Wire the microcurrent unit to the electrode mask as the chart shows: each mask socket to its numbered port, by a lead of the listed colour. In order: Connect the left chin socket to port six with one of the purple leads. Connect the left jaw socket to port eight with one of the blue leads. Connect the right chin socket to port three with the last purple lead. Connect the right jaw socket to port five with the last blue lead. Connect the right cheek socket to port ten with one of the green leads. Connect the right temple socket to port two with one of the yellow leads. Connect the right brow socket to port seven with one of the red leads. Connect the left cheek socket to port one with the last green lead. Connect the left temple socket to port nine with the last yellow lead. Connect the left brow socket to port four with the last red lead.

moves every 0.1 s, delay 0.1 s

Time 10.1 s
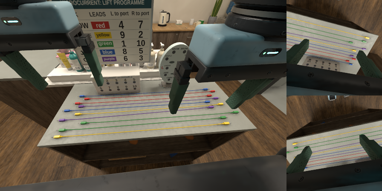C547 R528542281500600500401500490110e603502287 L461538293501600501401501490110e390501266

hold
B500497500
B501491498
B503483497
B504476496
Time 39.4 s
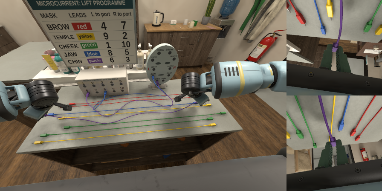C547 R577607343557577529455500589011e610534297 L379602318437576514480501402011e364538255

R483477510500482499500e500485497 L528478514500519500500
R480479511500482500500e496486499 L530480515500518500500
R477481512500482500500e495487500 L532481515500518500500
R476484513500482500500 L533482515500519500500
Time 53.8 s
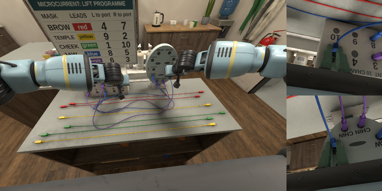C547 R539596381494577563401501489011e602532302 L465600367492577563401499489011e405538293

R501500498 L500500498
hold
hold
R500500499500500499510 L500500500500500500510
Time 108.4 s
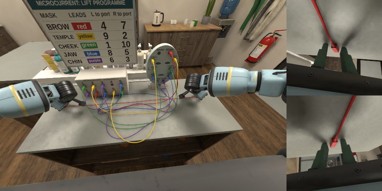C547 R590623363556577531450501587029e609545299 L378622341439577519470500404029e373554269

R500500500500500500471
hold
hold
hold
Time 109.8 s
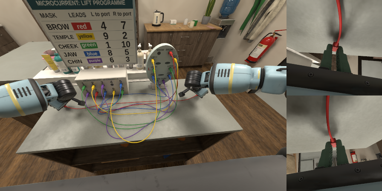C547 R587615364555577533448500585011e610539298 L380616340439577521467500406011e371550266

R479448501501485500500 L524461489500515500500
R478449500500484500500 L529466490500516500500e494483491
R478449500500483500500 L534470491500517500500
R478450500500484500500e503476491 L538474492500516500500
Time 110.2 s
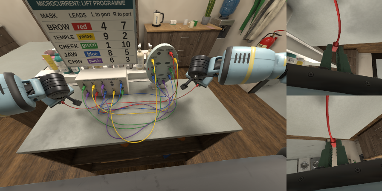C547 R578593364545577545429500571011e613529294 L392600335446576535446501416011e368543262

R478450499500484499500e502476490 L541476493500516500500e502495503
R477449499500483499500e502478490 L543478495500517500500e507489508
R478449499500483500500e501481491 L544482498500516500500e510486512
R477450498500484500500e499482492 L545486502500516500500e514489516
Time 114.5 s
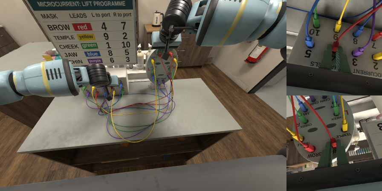C547 R519559378493577563401500489011e589517303 L451600365493576564401500489011e392544286

L500499498
hold
hold
R501499500500500500510 L500499499500500500510
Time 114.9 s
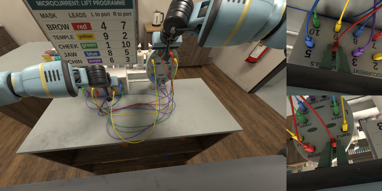C547 R519559378493576564401500489011e590517302 L451600364493576565401500490011e392544285

L500499500
L500500499
R500499497 L500499497
R501491488 L501491488
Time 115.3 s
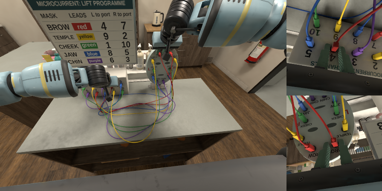C547 R520559377493576564401500489021e590517302 L451600364493576565401500490021e391544285

R503481477500500500505 L502481477500500500505e492486494
R507473466499501500500e514483486 L500473465498499500500
R512471460496501499510e517480482 L496471458496499500510
R517470456493500499500e519481480 L492470454493500499500
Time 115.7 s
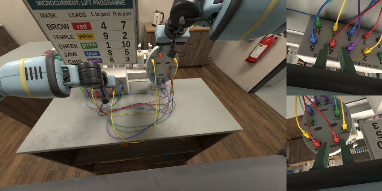C547 R523548364493578563401500490036e596511297 L451589350493577563401500489036e386537281

R519475456491500499504e520486480 L489475453490500499504
R517480464491501499500 L490480461490500500500
R512486474492501499500 L493486473492500500500
R506493487 L496492487
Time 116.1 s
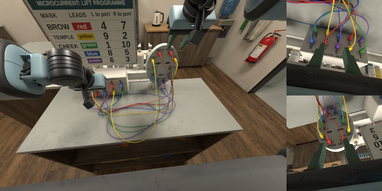C547 R530539349495584553400500490040e603506290 L447580334494584553401500489040e379531274

L499498496498500500500
hold
hold
hold
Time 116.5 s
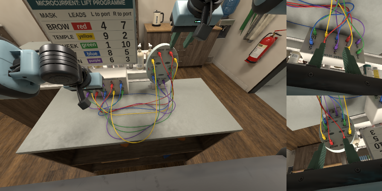C547 R530538348495585552400500490040e603505289 L447579332494585552401500489040e379531273

hold
hold
hold
hold
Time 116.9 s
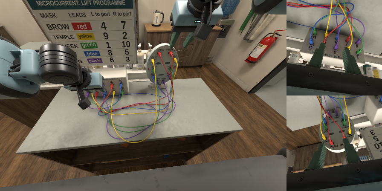C547 R530538348495585552400500490040e603505289 L447579332494585552401500489040e379531273

hold
hold
hold
hold
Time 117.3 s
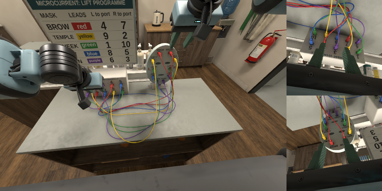C547 R530538348495585552400500490040e603505290 L447579332494585552401500489040e379531273

done
